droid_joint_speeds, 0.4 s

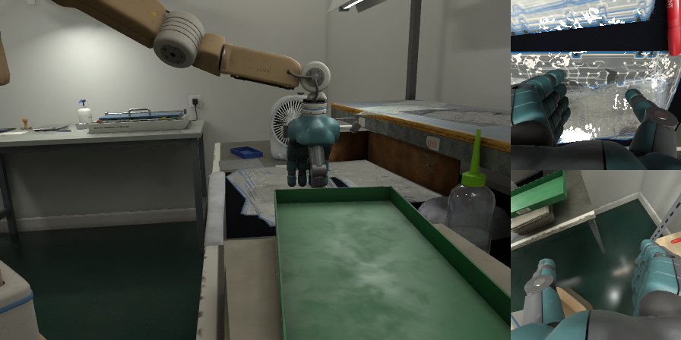R joints 12 38 93 68 -67 68, 594 -308 183, 52 51 -68, 49 -84 -25, 156, tips 0 -96 181, 43 93 184, 14 93 184, -14 93 184, -43 93 184. L joints 25 51 35 -132 78 -82, 430 696 33, -2 -1 -100, 67 -74 -1, 115, tips 0 72 180, 43 -69 184, 14 -69 184, -14 -69 184, -43 -69 184. Torso joints 587. Camera 942 -116 314, -63 74 -24, 76 65 -3

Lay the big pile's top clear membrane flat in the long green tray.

[0.00, 0.00, 0.00, 0.00, 0.00, 0.00, 0.00, 0.000, 0.000, 0.000, 0.000, 0.000, 0.000, 0.000, 0.000, 0.000, 0.000, 0.000, 0.000, 0.000, 0.000, 0.000, 0.01, 0.00, -0.01, 0.00, 0.00, -0.01, 0.37, 0.000, -0.027, 0.002, 0.000, 0.025, 0.001, 0.000, 0.025, 0.001, 0.000, 0.025, 0.001, 0.000, 0.025, 0.001, 0.000]
